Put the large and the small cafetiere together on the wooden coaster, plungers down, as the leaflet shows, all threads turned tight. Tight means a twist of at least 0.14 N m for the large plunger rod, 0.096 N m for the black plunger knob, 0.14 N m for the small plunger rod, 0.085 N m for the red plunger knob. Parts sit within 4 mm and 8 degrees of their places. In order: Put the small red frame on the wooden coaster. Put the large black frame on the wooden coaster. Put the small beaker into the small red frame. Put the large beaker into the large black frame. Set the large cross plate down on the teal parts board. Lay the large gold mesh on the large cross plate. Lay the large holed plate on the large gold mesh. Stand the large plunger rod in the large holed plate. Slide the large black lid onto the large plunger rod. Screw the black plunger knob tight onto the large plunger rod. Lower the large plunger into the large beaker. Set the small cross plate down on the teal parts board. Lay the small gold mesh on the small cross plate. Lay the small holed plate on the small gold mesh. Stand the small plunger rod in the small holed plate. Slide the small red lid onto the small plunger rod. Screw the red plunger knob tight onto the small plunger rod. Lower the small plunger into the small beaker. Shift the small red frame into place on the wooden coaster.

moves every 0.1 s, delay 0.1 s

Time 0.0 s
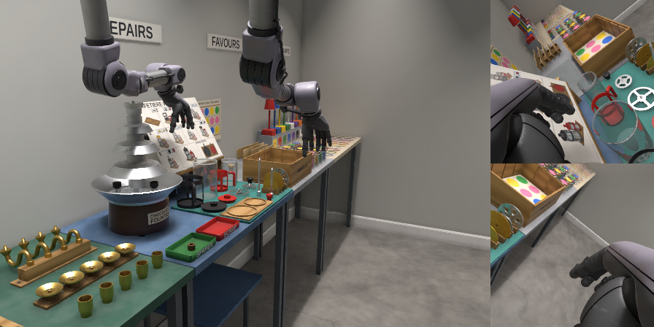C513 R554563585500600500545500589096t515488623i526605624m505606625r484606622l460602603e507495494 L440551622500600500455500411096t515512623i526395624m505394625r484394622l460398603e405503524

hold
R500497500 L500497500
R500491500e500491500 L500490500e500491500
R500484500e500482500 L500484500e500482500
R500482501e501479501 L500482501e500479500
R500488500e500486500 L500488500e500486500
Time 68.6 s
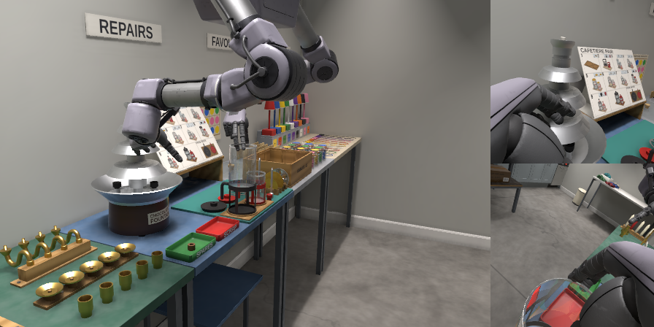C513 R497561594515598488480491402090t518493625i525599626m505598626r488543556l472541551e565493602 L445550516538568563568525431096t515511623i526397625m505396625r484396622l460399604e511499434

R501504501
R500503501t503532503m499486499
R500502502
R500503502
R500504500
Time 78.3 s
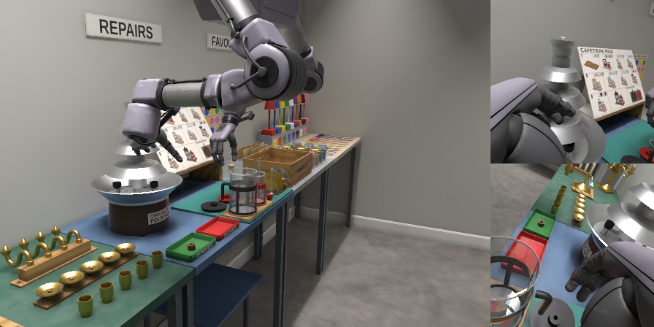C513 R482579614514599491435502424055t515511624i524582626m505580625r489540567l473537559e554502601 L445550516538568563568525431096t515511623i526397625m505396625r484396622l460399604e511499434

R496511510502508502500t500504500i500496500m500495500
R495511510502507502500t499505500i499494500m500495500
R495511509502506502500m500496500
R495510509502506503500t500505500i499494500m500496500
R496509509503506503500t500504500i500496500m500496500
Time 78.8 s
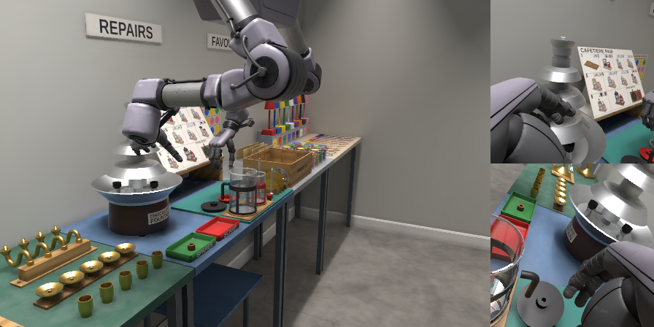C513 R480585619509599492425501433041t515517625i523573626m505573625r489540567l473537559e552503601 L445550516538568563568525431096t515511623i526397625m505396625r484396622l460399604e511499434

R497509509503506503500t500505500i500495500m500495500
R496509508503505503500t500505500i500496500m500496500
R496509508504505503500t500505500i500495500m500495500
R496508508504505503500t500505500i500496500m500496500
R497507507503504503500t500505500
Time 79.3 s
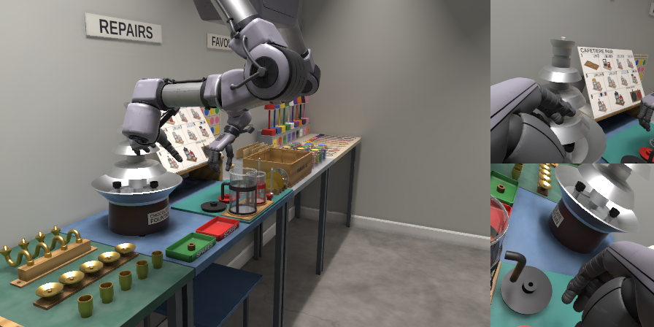C513 R477590624503600497419501442027t515524625i522566626m505566625r489540567l473537559e551504600 L445550516538568563568525431096t515511623i526397625m505396625r484396622l460399604e511499434

R498504504502502502500t500505500
R499501501501501501500t501507498i500496499m500497499r500500499l500500499
Rt500501500i500500499m500499500l500501500
Rt500501500l500500501
Rm500501501l500500501 B500499500
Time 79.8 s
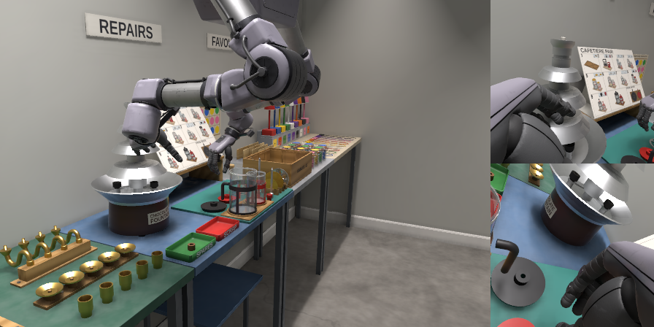C513 R476592626500600500416500445015t516532624i522562625m505562625r489540566l473538559e551505599 L445550516538568563568525431096t515511623i526397625m505396625r484396622l460399604e511499434

B498491500
Rm500501500 B494476500
B491461500
B489452501
R501500502 B489451501
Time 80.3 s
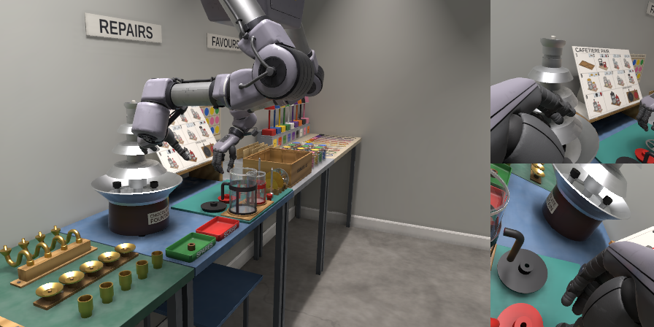C513 R482592633500600500416500445018t515531624i522564625m505563625r489540566l473538560e557505606 L451550522538568563568525431096t515511623i526397625m505396625r484396622l460399604e516499441

B490458500
B493470500
B497487500
hold
hold
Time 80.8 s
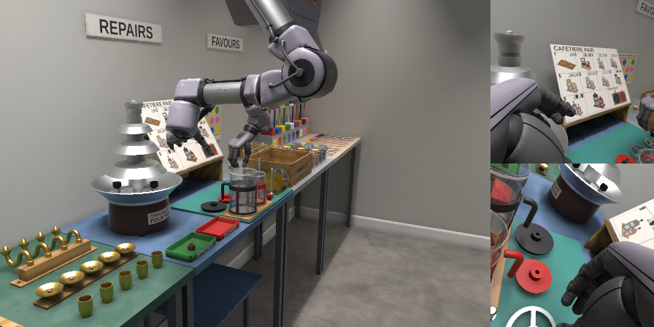C513 R495592649500600500417500445018t515531624i522564625m505564625r489540566l473538560e569505622 L464550539538568563568525431096t515511623i526397625m505396625r484396622l460399604e529499457

hold
hold
hold
hold
R500502500 L500502500
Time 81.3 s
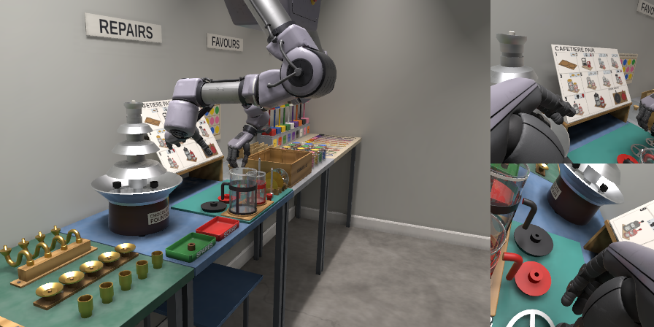C513 R494592648500600500417500445018t515531624i522564625m505564625r489540566l473538560e568505621 L463550537538568563568525431096t515511623i526397625m505396625r484396622l460399604e529499456

R500508500e500508500 L500508500e500508500
R500516500e500517500 L500516500e500517500
R500522500e499522500 L500522500e500522500
R500525500e498523499 L500525500e499522500
R500524500e497522499 L500524500e499522500
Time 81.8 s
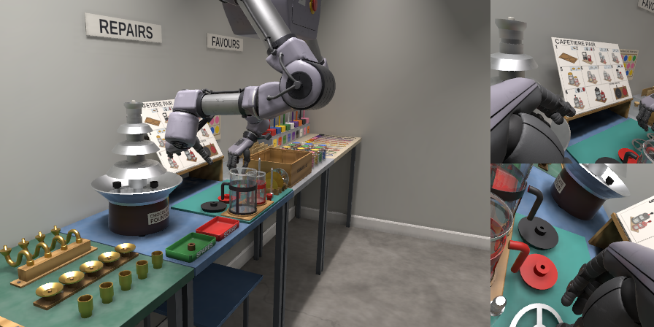C513 R494601648500600500416500445018t515531624i522564625m505564625r489540566l473538560e568511621 L463558538538568563568525431096t515511623i526397625m505396625r484396622l460399604e529505456

R500519500e500520500 L500520500e500520500
R500513500e504516502 L500513500e502518499
hold
hold
hold
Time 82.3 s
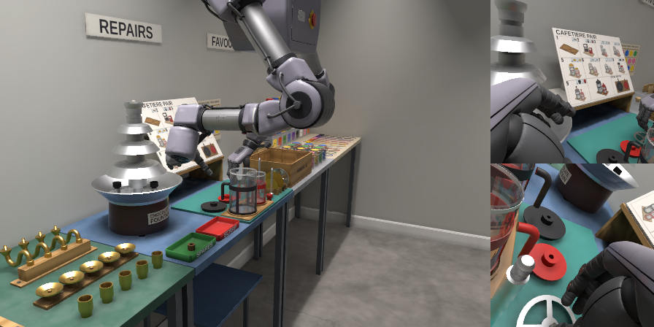C513 R494607648500600500417500445018t515531624i522564625m505564625r489540566l473538560e569520621 L463565537538568563568525431096t515511623i526397625m505396625r484396622l460399604e529515456

hold
hold
R498509502
R496518503
R496522502
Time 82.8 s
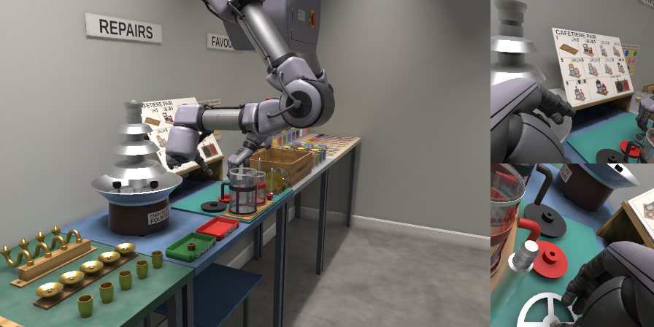C513 R494610649500600500417500445018t515531624i522564625m505564625r489540566l473538560e567521621 L463565538538568563568525431096t515511623i526397625m505396625r484396622l460399604e529514456

R499520500
R501512500
R500505500
hold
Rt500502500m500498500
Rt500505500i500497500m500495500
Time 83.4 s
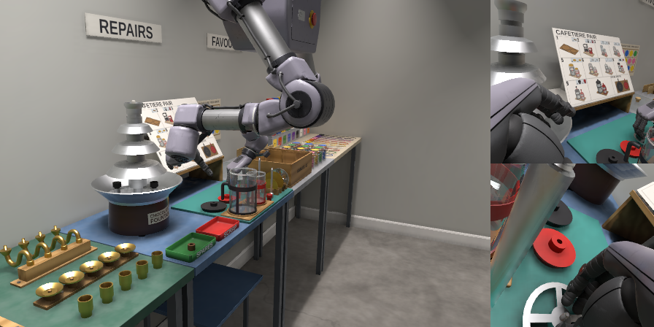C513 R493617649500600500417500445018t515531624i522564625m505564625r489540566l473538560e561524619 L463565538538568563568525431096t515511623i526397625m505396625r484396622l460399604e529514456

hold
Rt500505500i500497501m500501500
Rt500505500i500497501m500502500
Ri500496500
Ri499494500
